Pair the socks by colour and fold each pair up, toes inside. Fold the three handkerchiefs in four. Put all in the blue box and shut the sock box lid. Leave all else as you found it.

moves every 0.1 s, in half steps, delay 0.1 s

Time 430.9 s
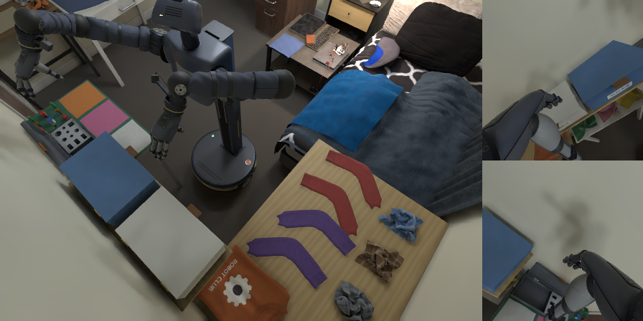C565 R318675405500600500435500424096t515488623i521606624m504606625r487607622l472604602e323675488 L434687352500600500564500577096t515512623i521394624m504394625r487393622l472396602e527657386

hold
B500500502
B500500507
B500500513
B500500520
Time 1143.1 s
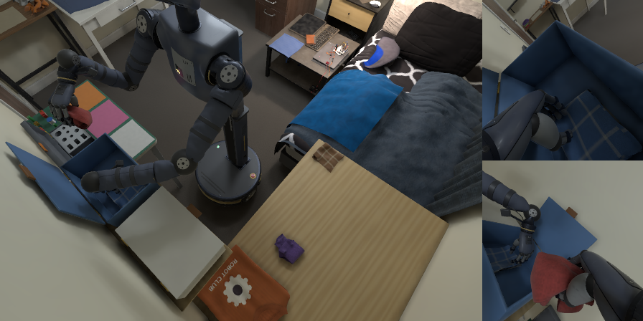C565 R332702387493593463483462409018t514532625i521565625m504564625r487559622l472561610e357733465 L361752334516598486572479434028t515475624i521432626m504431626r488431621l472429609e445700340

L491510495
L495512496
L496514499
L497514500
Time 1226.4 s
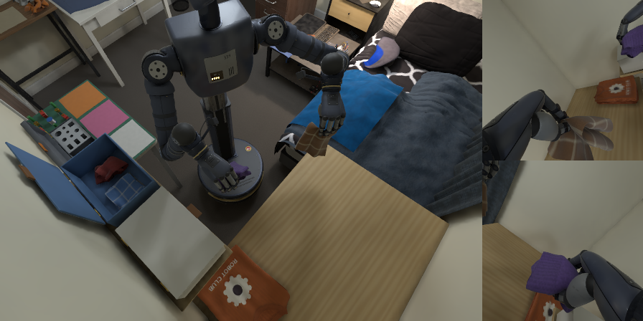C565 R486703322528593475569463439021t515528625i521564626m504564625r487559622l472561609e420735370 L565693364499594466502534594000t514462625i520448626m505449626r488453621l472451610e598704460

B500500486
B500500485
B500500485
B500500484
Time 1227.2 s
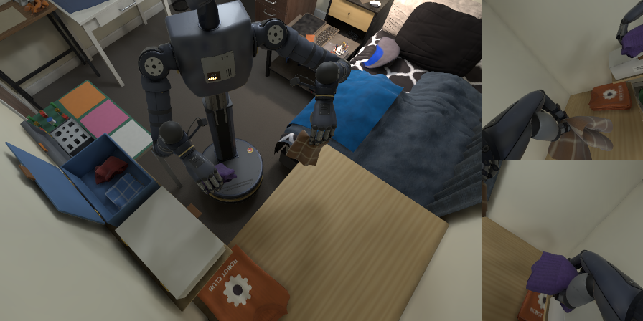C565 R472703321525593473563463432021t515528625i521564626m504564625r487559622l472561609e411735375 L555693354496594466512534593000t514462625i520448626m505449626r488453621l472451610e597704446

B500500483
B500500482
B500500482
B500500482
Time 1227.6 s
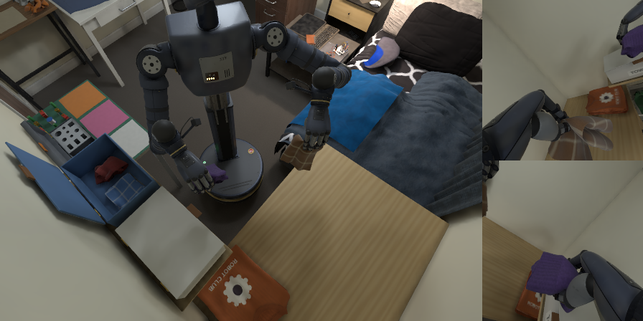C565 R465703321524593471560463429021t515528625i521564626m504564625r487559622l472561609e408735378 L550693350494594466516534593000t514462625i520448626m505449626r488453621l472451610e597704441

B500500482
B500500482
B500500483
B500500483
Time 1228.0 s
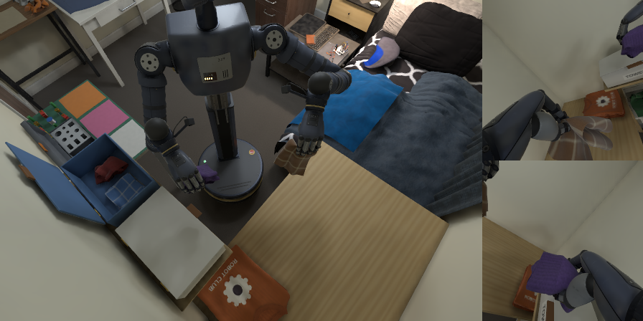C565 R457703321522593470555463425021t515528625i521564626m504564625r487559622l472561609e402735382 L544693345492594467522534592000t514462625i520448626m505449626r488453621l472451610e595704432

B500500483
B500500483
B500500483
B500500484
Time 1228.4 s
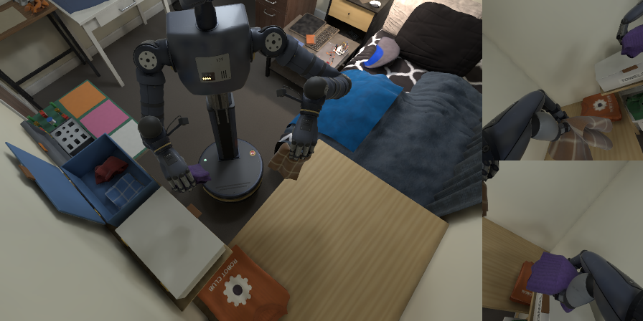C565 R450703322521593469551463423021t515528625i521564626m504564625r487559622l472561609e399735385 L538693341490594467526534590000t514462625i520448626m505449626r488453621l472451610e594704425

B500500485
B500500485
B500500485
B500500486
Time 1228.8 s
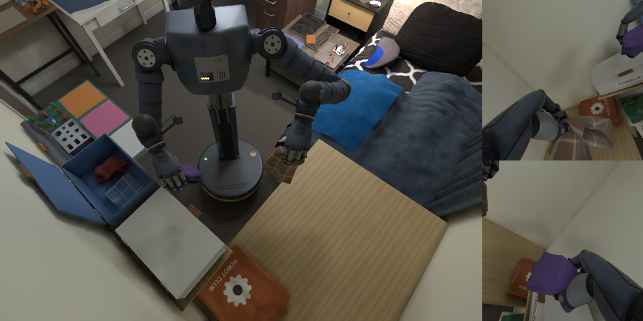C565 R444703322519593468548463421021t515528625i521564626m504564625r487559622l472561609e396735388 L533693338489594468530534589000t514462625i520448626m505449626r488453621l472451610e592704420

B500500487
B500500487
B500500488
B500500489
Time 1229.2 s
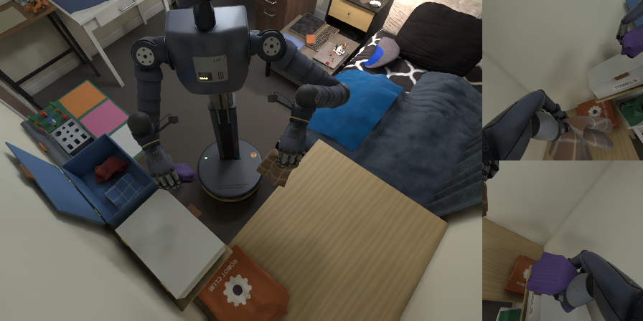C565 R439703323518593467545463419021t515528625i521564626m504564625r487559622l472561609e393735390 L528693336488594468534534588000t514462625i520448626m505449626r488453621l472451610e591704415

B500500490
B500500491
B500500492
B500500493
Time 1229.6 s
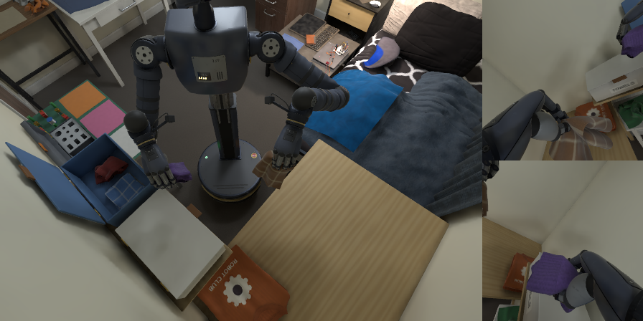C565 R434703324517593467542463417021t515528625i521564626m504564625r487559622l472561609e391735393 L524693334487594469536534587000t514462625i520448626m505449626r488453621l472451610e589704410

B500500493
B500500494
B500500496
B500500497
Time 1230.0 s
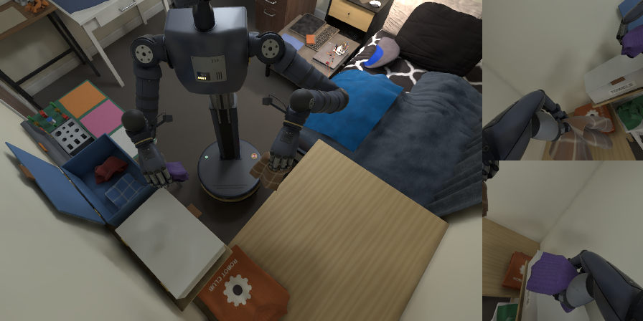C565 R432703325517593466541463417021t515528625i521564626m504564625r487559622l472561609e390735394 L522693333486594469538534586000t514462625i520448626m505449626r488453621l472451610e588704408

hold
B500500498
B500500496
B500500484
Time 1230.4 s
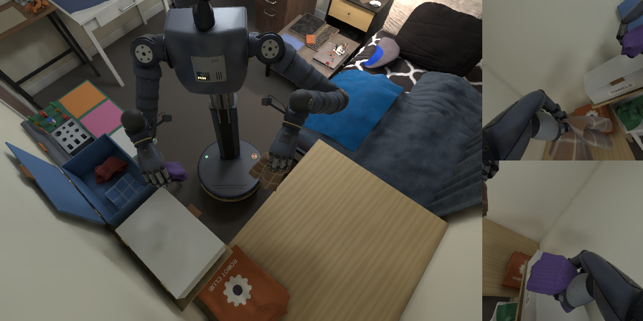C565 R431703325516593466540463416021t515528625i521564626m504564625r487559622l472561609e389735395 L521693332486594469539534586000t514462625i520448626m505449626r488453621l472451610e588704408

B500500467
R494500500 L496500499 B500500452
B500500446
B500500450
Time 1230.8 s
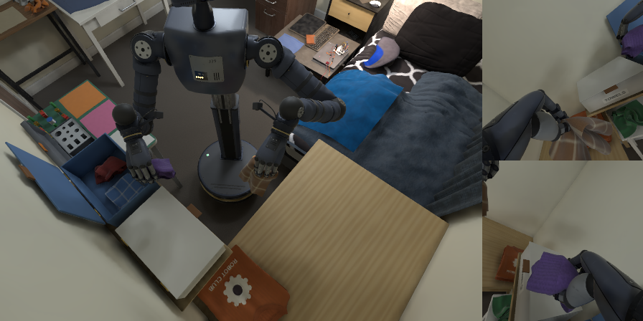C565 R414703330512593465529463412021t515528625i521564626m504564625r487559622l472561609e381735405 L504693326482594471549534580000t515462625i520448626m505449626r488453621l472451610e580704392

B500500463
B500500482
R508498499
Rl500499500 L509500502 B500500501
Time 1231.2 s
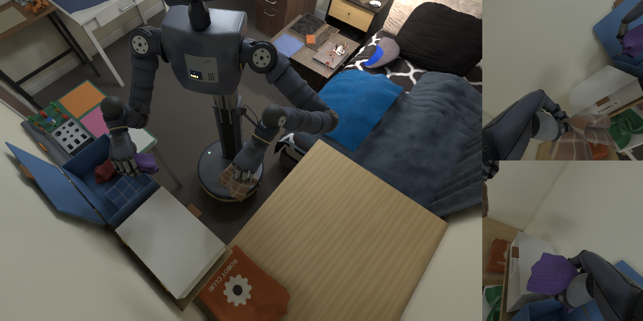C565 R404703335509593464522462410021t515528625i521564626m504564625r487559622l472561609e378735412 L494693323480594472555534576000t515462625i520448626m505449626r488453621l472451610e575704383

B500500499
B500500497
R496500502 B500500495
B500500494
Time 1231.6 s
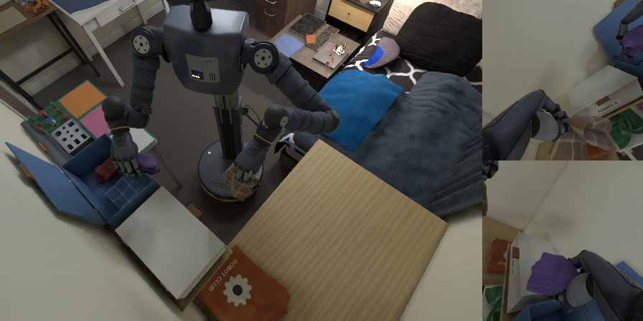C565 R404703335509593464522463410021t515528625i521564626m504564625r487559622l472560609e378735412 L494693323480594473556534576000t515462625i520448626m505449626r488453621l472451610e575704383

B500500493
B500500493
B500500492
B500500491
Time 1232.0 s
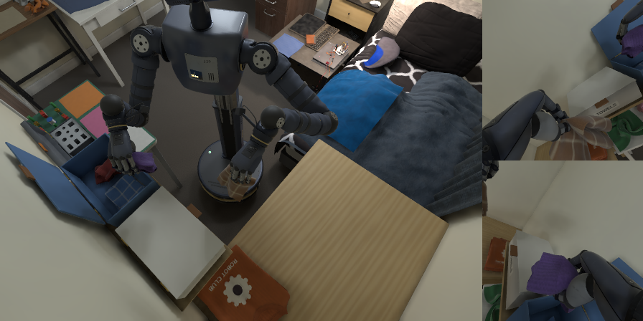C565 R402703336508593463520463409021t515528625i521564626m504564625r487559622l472560609e377735414 L491693323479594473557534575000t515462625i520448626m505449626r488453621l472451610e573704381

B500500490
B500500489
B500500488
B500500487
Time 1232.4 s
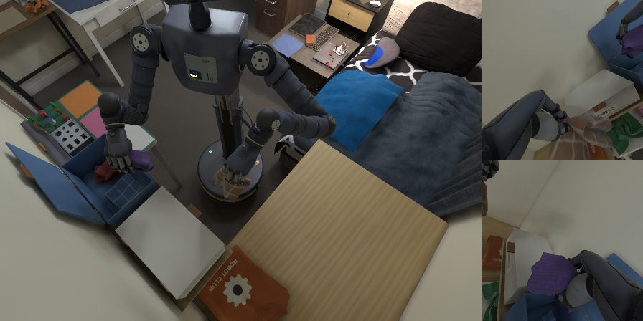C565 R397703338507593463517463409021t515528625i521564626m504564625r487559622l472560609e375735417 L486693322478594474560534573000t515462625i520448626m505449626r488453621l472451610e571704377

B500500487
B500500486
B500500485
B500500485
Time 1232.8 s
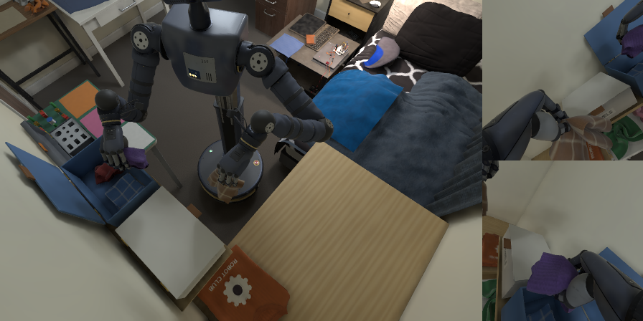C565 R393703341506593463513463408021t515528625i521564626m504564625r487559622l472560609e374735420 L481693321477594475562534570000t515462625i520448626m505449626r488453621l472451610e568704374

B500500485
B500500484
B500500483
B500500483
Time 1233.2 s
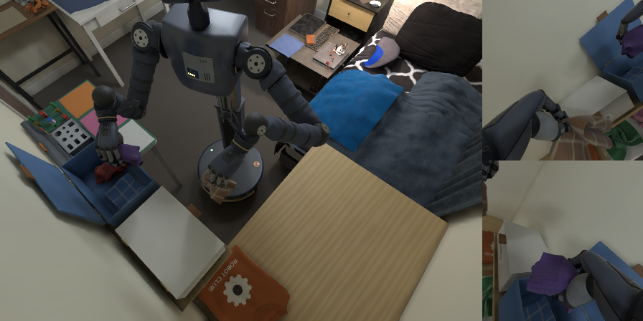C565 R387703345503593463508463408021t515528625i521564626m504564625r487559622l472560609e372735425 L474693321476594476566534567000t515462625i520448626m505449626r488453621l472451610e563704368

B500500483
B500500483
B500500482
B500500482
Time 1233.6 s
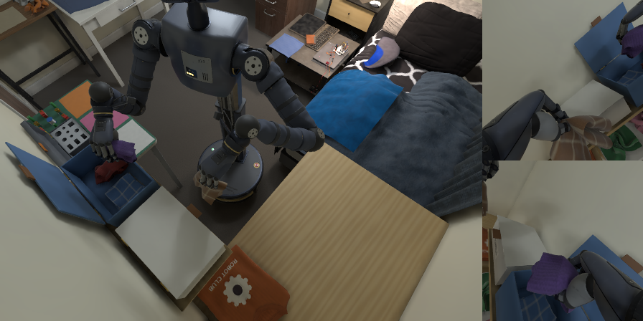C565 R382703349502593463504463407021t515528625i521564626m504564625r487559622l472560609e371735429 L467693320475594477569534564000t515462625i520448626m505449626r488453621l472451610e559704364

B500500482
B500500482
B500500482
B500500483
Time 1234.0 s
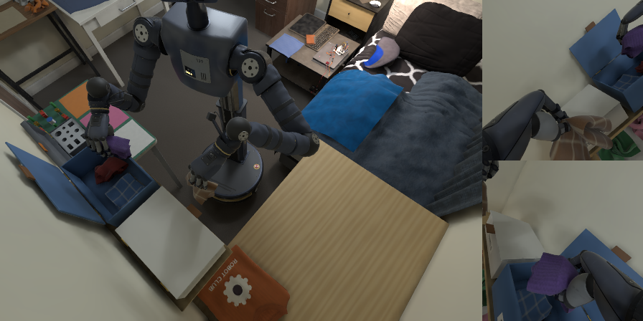C565 R376703354500593463499463407021t515528625i521564626m504564625r487559622l472560609e369735434 L459693320474594478573534560000t515462625i520448626m505449626r488453621l472451610e554704359

B500500483
B500500483
B500500483
B500500483
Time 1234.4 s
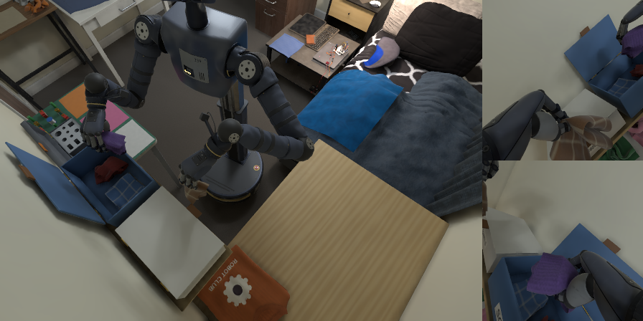C565 R370703359497593463493463408020t515528625i521564626m504564625r487559622l472560609e368735441 L451693321472594480576534555000t515462625i520448626m505449626r488453621l472451610e547704353

B500500483
B500500484
B500500485
B500500486
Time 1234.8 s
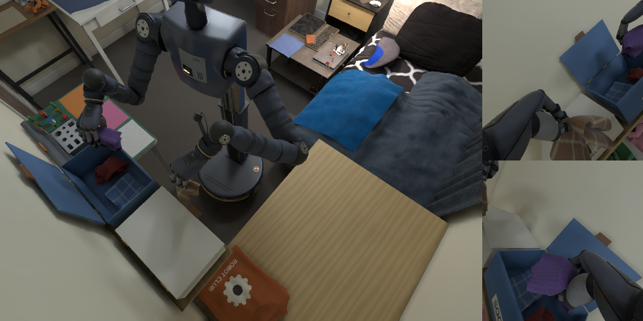C565 R365703364496593463489463408020t515528625i521564626m504564625r487559622l472560609e367735445 L445693322472594481579534552000t515462625i520448626m505449626r488453621l472451610e542704349

B500500486
B500500486
B500500487
B500500488
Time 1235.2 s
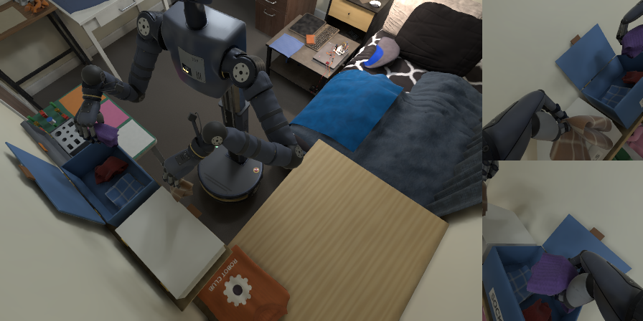C565 R361703368494593463485463408020t515528625i521564626m504564625r487559622l472560609e367735450 L439693323471594483581534548000t515462625i520448626m505449626r488453621l472451610e537704346

B500500489
B500500490
B500500491
B500500491
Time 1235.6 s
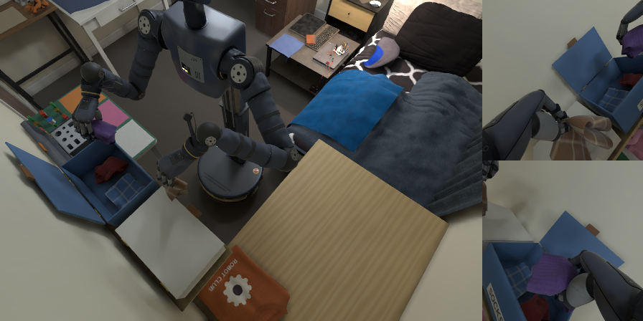C565 R359703371493593463482463409020t515528625i521564626m504564625r487559622l472560609e367735452 L435693324470594483582534546000t515462625i520448626m505449626r488453621l472451610e534704344

B500500492
B500500493
B500500495
B500500496
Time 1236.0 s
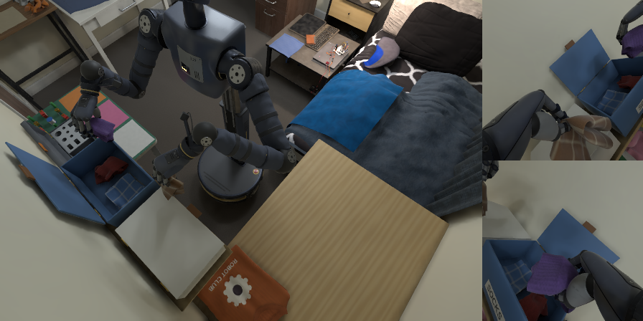C565 R356703374492593463480463409020t515528625i521564626m504564625r487559622l472560609e366735455 L432693324470594484583534544000t515462625i520448626m505449626r488453621l472451610e531704343

B500500496
hold
B500500498
B500500498
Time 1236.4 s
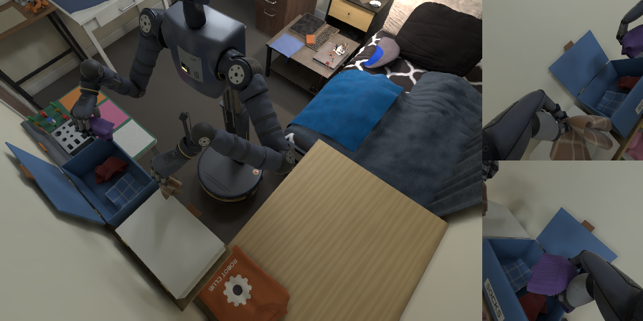C565 R356703375492593463479463410020t515528625i521564626m504564625r487559622l472560609e366735456 L431693325470594484583534543000t515462625i520448626m505449626r488453621l472451610e530704342

B500500491
B500500481
B500500476
B500500484
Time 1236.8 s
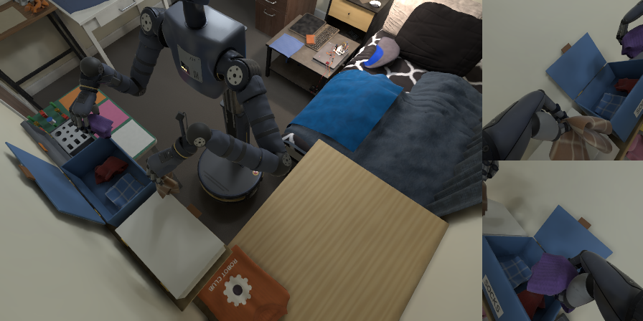C565 R352703380490593464475463411020t515528625i521564626m504564625r487559622l472560609e366735460 L425693326469594486585534539000t515462625i520448626m505449626r488453621l472451610e524704339

B505500495
B515500501
B521500501
B516500501
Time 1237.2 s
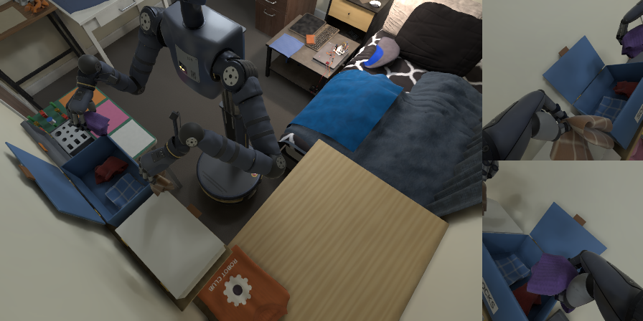C565 R348702378489593464474462411020t515528625i521564626m504564625r487559622l472560609e363735457 L420692324469594486586534538000t515462625i520448626m505449626r488453621l472451610e520704334

hold
hold
hold
hold
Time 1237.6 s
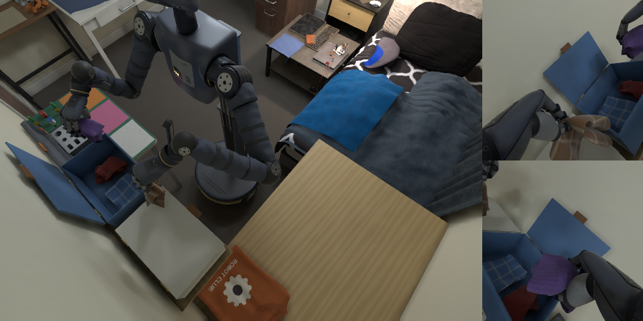C565 R346703376490593464474463411020t515528625i521564626m504564625r487559622l472560609e362735456 L419693322469594486586534538000t515462625i520448626m505449626r488453621l472451610e519704333

hold
hold
hold
hold
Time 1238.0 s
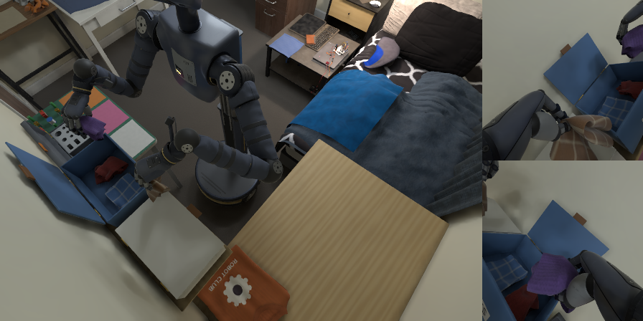C565 R346703375490593464474463411020t515528625i521564626m504564625r487559622l472560609e362735456 L418693321469594486586534539000t515462625i520448626m505449626r488453621l472451610e519704333

hold
hold
hold
hold
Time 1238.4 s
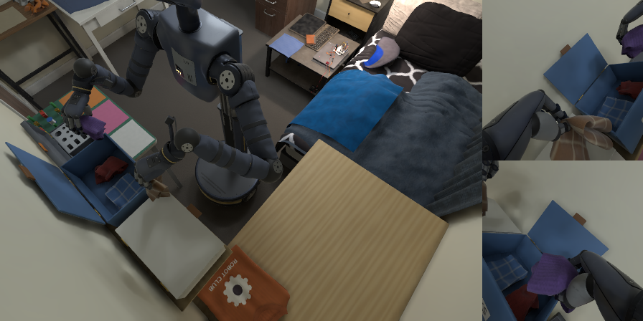C565 R347702376490593464474462411020t515528625i521564626m504564625r487559622l472560609e362735456 L419692322469594486586534538000t515462625i520448626m505449626r488453621l472451610e519704333

hold
hold
hold
hold
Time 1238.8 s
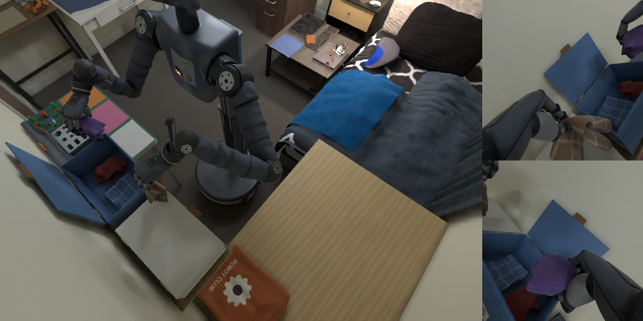C565 R347703376490593464474463411020t515528625i521564626m504564625r487559622l472560609e362735456 L419693321469594486586534539000t515462625i520448626m505449626r488453621l472451610e519704333

hold
hold
hold
hold
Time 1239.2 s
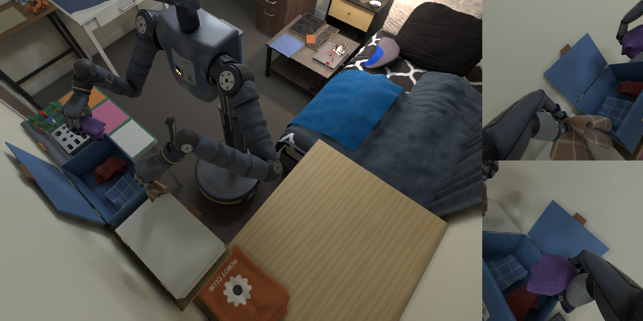C565 R347703376490593464474463411020t515528625i521564626m504564625r487559622l472560609e362735456 L419693322469594486586534539000t515462625i520448626m505449626r488453621l472451610e519704333

hold
hold
hold
hold
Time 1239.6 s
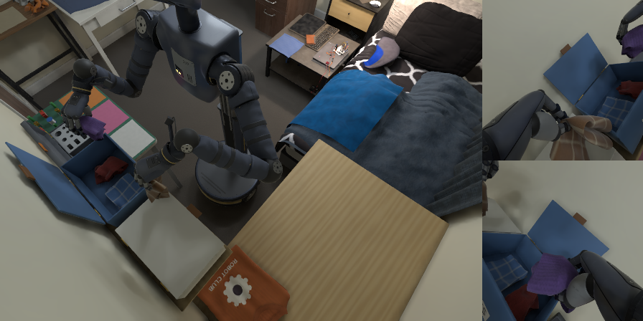C565 R347703376490593464474463411020t515528625i521564626m504564625r487559622l472560609e362735456 L419693322469594486586534539000t515462625i520448626m505449626r488453621l472451610e519704333

hold
hold
hold
hold
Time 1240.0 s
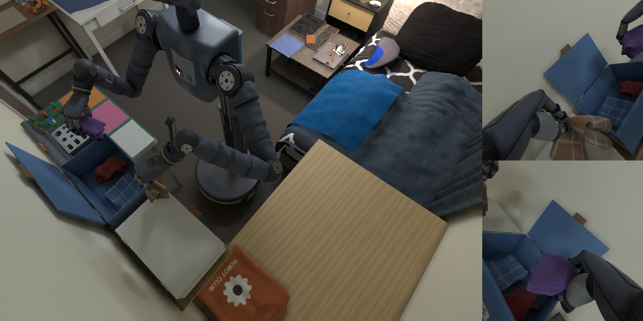C565 R347703376490593464474463411020t515528625i521564626m504564625r487559622l472560609e362735456 L419693322469594486586534539000t515462625i520448626m505449626r488453621l472451610e519704333

hold
hold
hold
hold
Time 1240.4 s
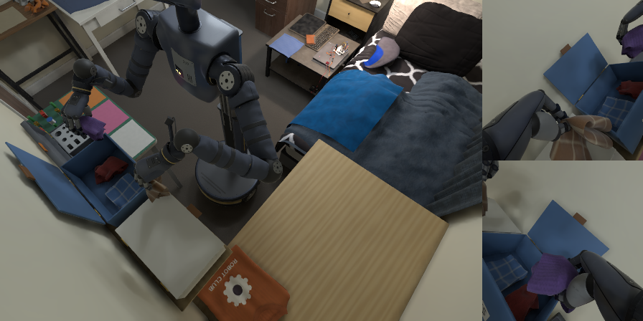C565 R347703376490593464474463411020t515528625i521564626m504564625r487559622l472560609e362735456 L419693322469594486586534539000t515462625i520448626m505449626r488453621l472451610e519704333

hold
hold
hold
hold
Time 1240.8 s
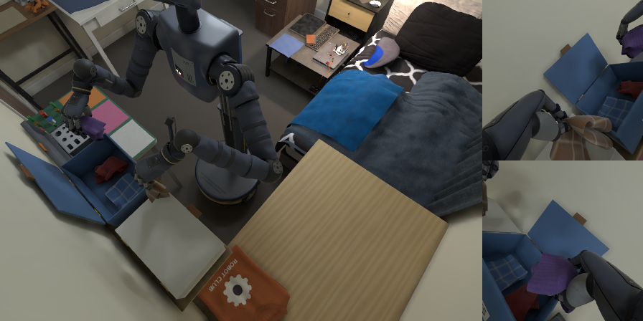C565 R347703376490593464474463411020t515528625i521564626m504564625r487559622l472560609e362735456 L419693322469594486586534539000t515462625i520448626m505449626r488453621l472451610e519704333

hold
hold
hold
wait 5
R499500502 L490498502501504498500
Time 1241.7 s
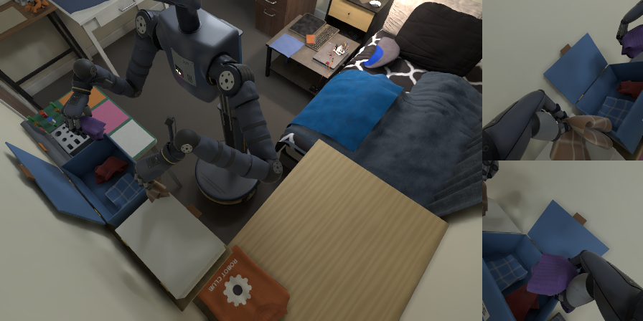C565 R347703376490593464474463411020t515528625i521564626m504564625r487559622l472560609e362735456 L419693322469594486586534539000t515462625i520448626m505449626r488453621l472451610e519704333

R496500505 L480494504500510497500
R493500505 L472492505500514497500
R492500506500498500500 L466492505501516496500
R492500506 L465494507500516494500
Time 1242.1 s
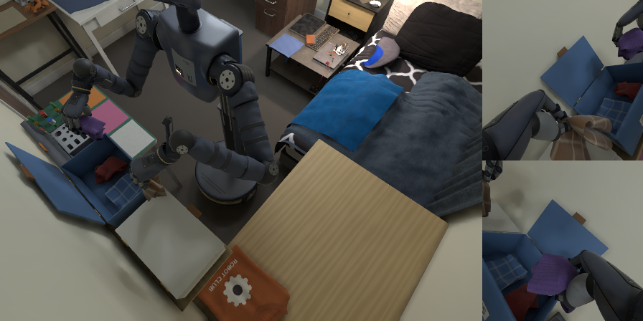C565 R346703376490593464474463411020t515528625i521564626m504564625r487559622l472560609e362735457 L415692322470595488589533533000t515462625i520448626m505449626r488453621l472451610e514704332

R492498506500498500500 L465492507500518494500
R491498508 L464492508501520496500
R491498508 L462494507501522496500
R491500508500498500500 L459494507501524493500
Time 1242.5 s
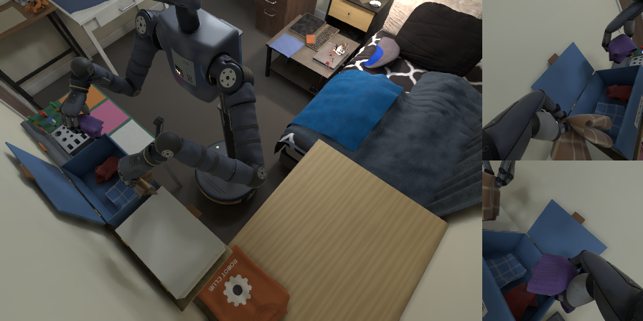C565 R344703378490593464476463411020t515528625i521564626m504564625r487559622l472560609e361734458 L407690324472596493594529521000t515462625i520448626m505449626r488453621l472451610e504702328

R491500508 L458494506501524493500
R489498509500498500500 L458496506501524493500
R488498508 L459498507501526493500
R489500509500498500500 L462498507501526493500
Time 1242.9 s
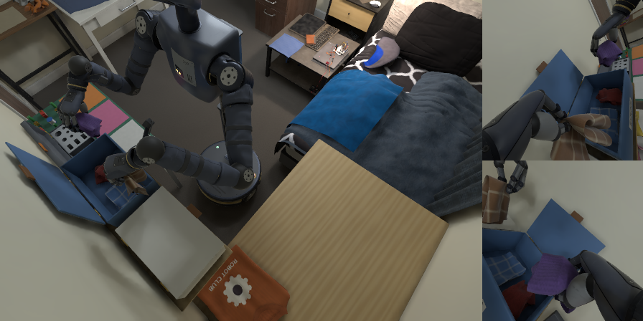C565 R342702380491593464477463410020t515528625i521564626m504564625r487559622l472560609e360734459 L398690325477597498597523503000t515462625i520448626m505449626r488453621l472451610e493700326

R489500509 L465498507501528493500
R488498508500498500500 L465498507498528493500
R488498508500496500500 L465502507497528492500
R487500510 L465506504495528490500
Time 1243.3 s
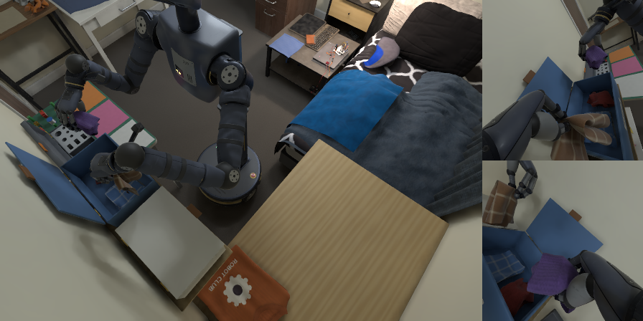C565 R339702381491593463479462410020t515528625i521564626m504564625r487559622l472560609e358734462 L389689327484599503597516480000t515462625i520448626m505450626r488453621l472451610e479696325

R487500510500498500500 L466508505495528490500
R487500510500498500500 L468510507495528490500
R488500508500496500500 L469514505494528489500
R486500507 L473518503494528489500
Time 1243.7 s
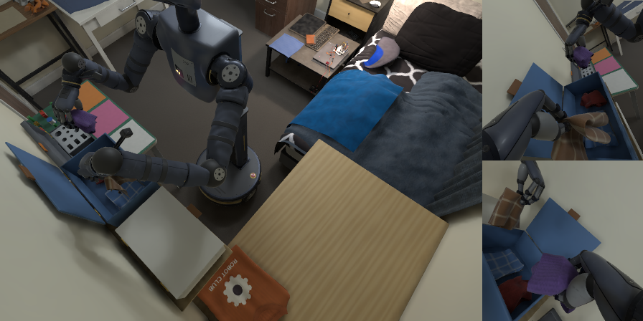C565 R336702383492593463480462409020t515528625i521564626m504564625r487559622l472560609e357733463 L383691328491600502592509461000t515462625i520448626m505450626r488453621l472451610e470692326

R488498505500498500500 L478518505495526490500
R489498506500498500500 L483520504495526490500
R491500508499498502500 L489522501495526490500
R492500506500498500500 L494524500495520490500
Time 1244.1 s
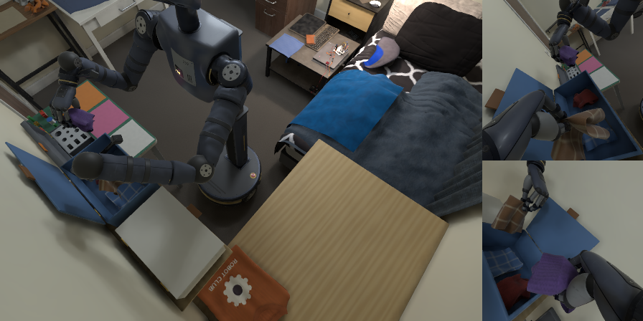C565 R333702385493593463482462409020t515529625i521564626m504564625r487559622l472560609e356733465 L378696329500600498580499441000t515462625i520448626m505450626r488453621l472451610e460688328

R493500505500498500500 L497526500492514491500
R495498506 L498530499491512492500
R495500506 L500536500491510492500
R496500505 L501540498492508491500
